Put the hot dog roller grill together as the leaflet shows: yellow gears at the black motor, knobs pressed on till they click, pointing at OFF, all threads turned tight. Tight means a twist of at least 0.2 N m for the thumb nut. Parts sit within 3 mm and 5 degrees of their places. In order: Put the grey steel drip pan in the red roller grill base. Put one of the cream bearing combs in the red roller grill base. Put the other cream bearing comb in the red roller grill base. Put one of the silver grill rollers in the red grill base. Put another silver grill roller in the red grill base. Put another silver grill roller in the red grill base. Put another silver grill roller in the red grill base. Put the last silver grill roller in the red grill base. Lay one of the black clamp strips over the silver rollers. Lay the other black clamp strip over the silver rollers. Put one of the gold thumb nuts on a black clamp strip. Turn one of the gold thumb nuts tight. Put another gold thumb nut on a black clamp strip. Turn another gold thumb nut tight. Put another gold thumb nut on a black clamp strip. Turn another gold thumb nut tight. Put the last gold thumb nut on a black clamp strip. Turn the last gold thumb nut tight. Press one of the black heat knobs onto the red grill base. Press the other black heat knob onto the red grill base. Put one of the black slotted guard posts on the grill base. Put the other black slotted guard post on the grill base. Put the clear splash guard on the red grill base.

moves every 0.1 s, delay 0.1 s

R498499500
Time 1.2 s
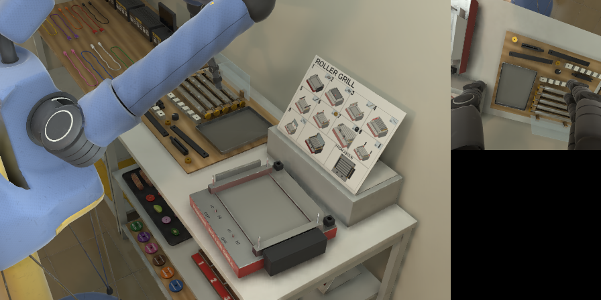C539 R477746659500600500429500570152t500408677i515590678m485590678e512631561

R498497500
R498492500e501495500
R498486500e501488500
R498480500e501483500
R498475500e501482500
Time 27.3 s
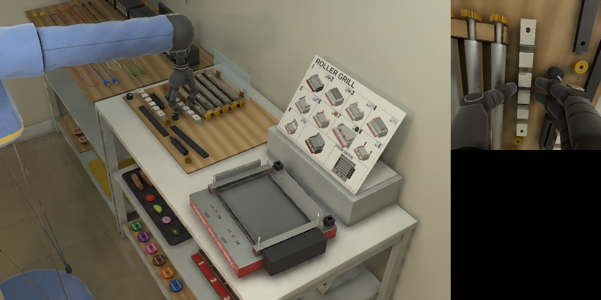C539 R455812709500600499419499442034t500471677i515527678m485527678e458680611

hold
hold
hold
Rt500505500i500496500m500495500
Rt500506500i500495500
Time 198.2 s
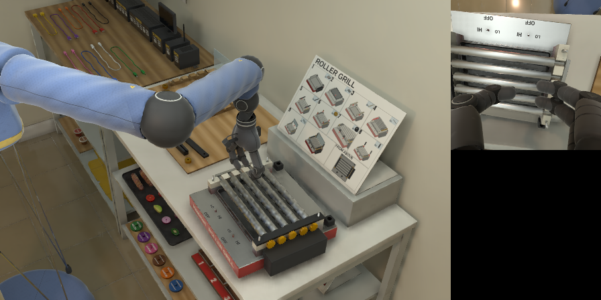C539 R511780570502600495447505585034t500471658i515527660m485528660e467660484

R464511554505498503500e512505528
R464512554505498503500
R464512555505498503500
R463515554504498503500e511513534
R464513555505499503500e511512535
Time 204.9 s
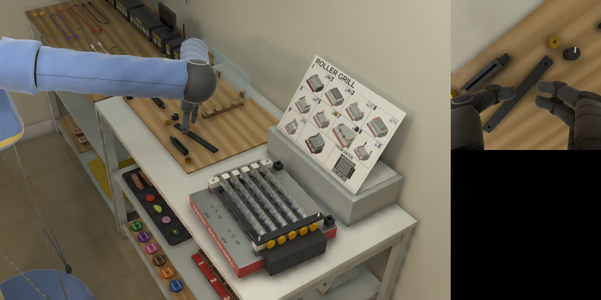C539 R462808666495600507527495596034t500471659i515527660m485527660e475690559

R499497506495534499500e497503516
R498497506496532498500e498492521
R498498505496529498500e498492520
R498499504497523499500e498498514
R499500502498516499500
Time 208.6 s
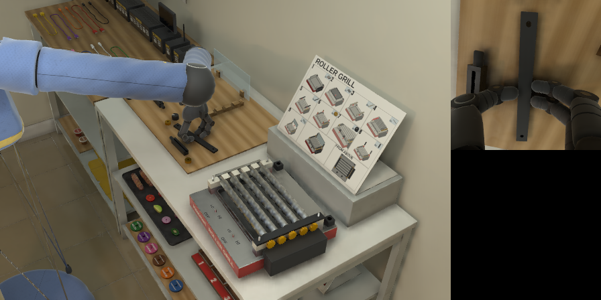C539 R470819660500600500572500570020t500477658i515519660m485520659e474693560

R499492500t500506499i500496499m500495499e501495501
R499483499500499499500e502490499
R500473496500498499500i500495499e504484494
R502465487499494500500t500506497i500495498m500495498
R505459473498488500500
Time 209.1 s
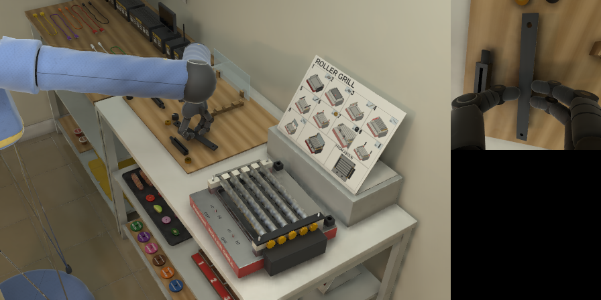C539 R470811658501600500570499572017t500478659i515518660m485518660e476686557

R508461461497482499500i500495498
R509468453496478499500
R510474450495476500500e503469467
R511479450495476500500e502464469
R511483450495476500500
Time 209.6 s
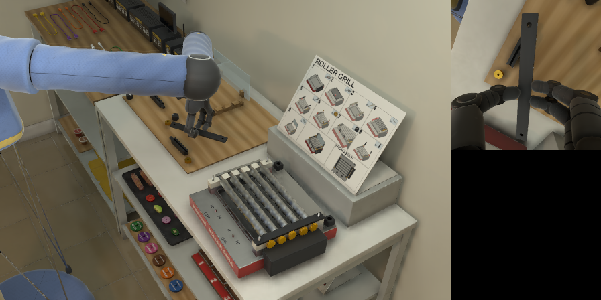C539 R476794635504600495539503592017t500478659i515518660m485518660e479669537

R510488449494477500500
R511488449494477500500
R511489449494476501500
R511491449494477501500
R511492449494477501500
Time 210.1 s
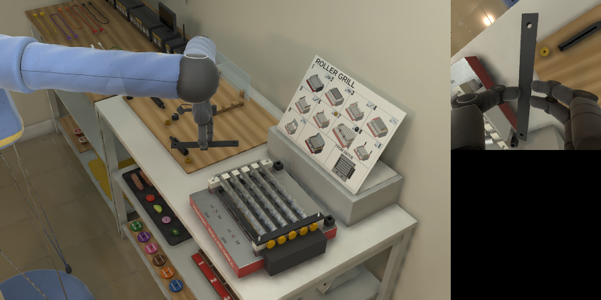C539 R482788607507599489495512599017t500478659i515518660m485518660e477663516

R510493451494478501500
R509494454494479501500
R508496462495482501500
R506497472496487501500
R503497483497493501500
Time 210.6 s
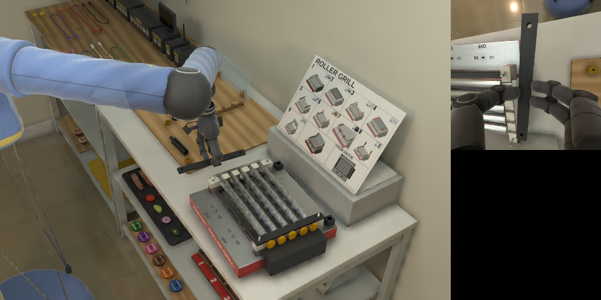C539 R488786583510598483458520589017t500478659i515518660m485518660e473662498

R500498494
hold
hold
hold
hold
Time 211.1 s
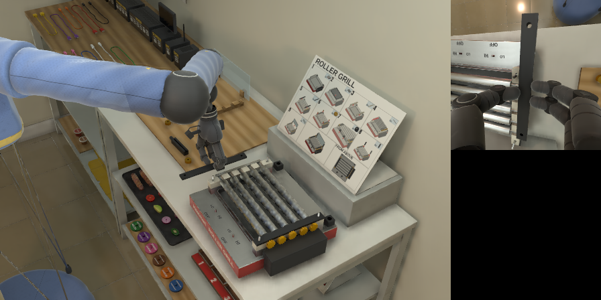C539 R489786580510598481455521587017t500478659i515518660m485518660e472662498

hold
hold
R512499503e502490507
R527499505500499500500e504479515
R534498506e504480517
R534499505e503492513
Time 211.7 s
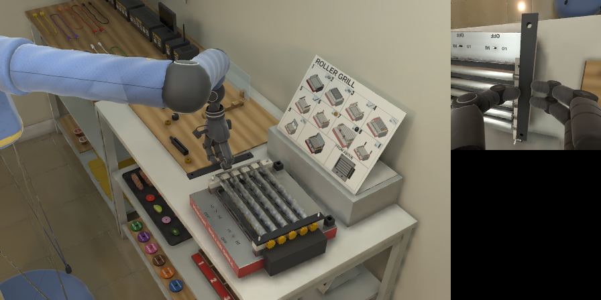C539 R499786581509598481454521586017t500478659i515518660m485518660e474655503

R532498505500500499500e503498511
R527499504
R517500503
R507502502t500507496i500496499m500496499
hold
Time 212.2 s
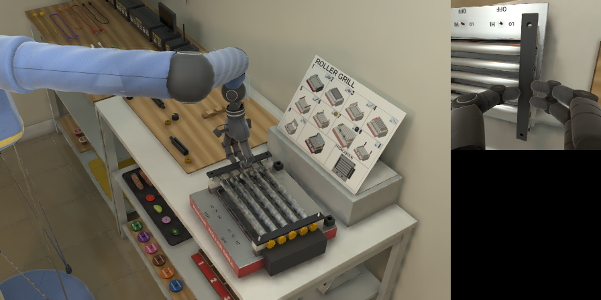C539 R512787583510598481454521586017t500478659i515518660m485518660e475655508

hold
hold
hold
hold
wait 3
R498500500
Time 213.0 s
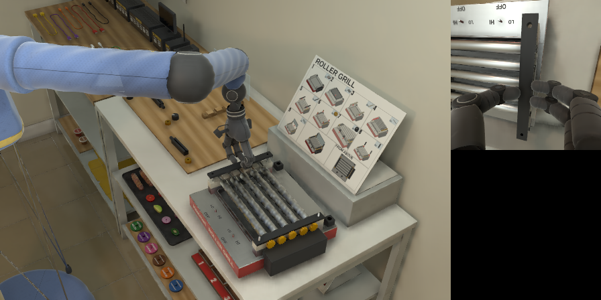C539 R512788584510598481454521586017t500479659i515518660m485518660e475655508

R498501500
R498501500
R499501500
R499502500
R499504500
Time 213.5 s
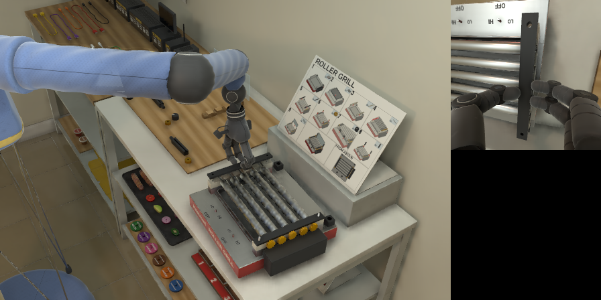C539 R511789584510598481454521586017t500479659i515518660m485518660e475656508

hold
hold
hold
hold
hold
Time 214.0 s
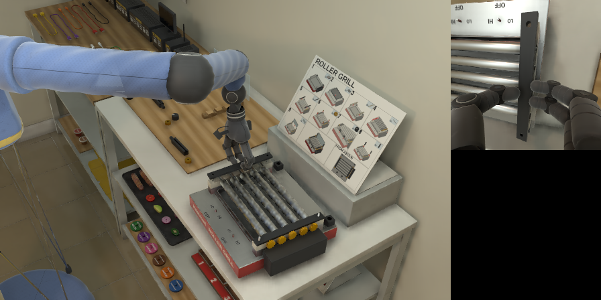C539 R512789583510598481454521586016t500478658i515517659m485517659e475656508

R499501500
R499500501
R500500501
hold
R498499500
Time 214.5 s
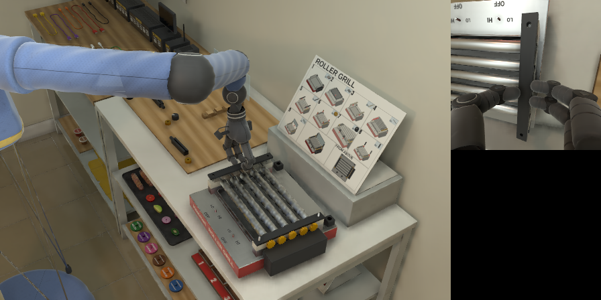C539 R512790584510598481454521586016t500479659i515517660m485517659e475656509

R497499500
R498499500
hold
hold
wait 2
R498504500
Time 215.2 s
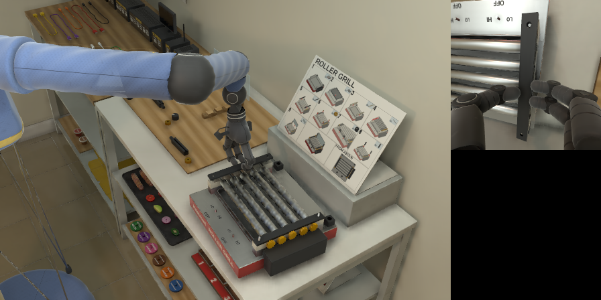C539 R512790584510598481454521586016t500479659i515517660m485517660e475656509

R498510500
R498508500
Rt500508495
hold
hold
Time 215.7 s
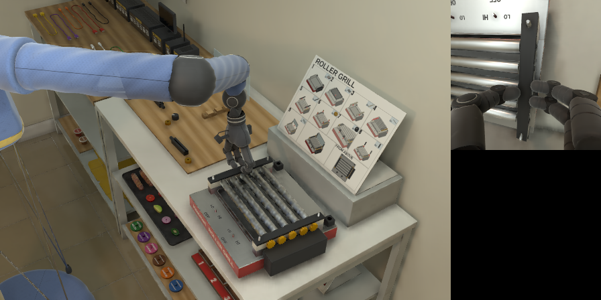C539 R512793584510598481454521586016t500479659i515517660m485517660e475658509

hold
hold
Rt500504498i500498500m500498500
Rt500499500i500499500m500499500
Rt500498500i500501500m500501500
R499498500t500497500i500503500m500503500
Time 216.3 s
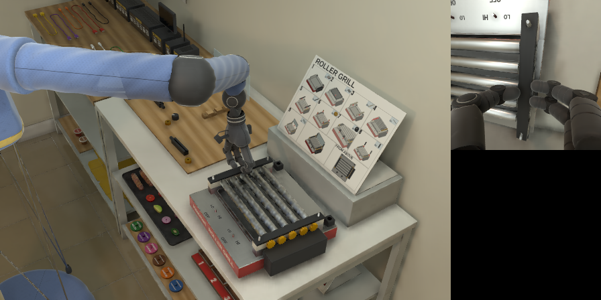C539 R512793584510598481454521586017t500478659i515518660m485518660e475658509

Rt500496500i500505500m500505500
Rt500495500i500507500m500507500
hold
Rt500499499i500505500m500505500
Ri500504500
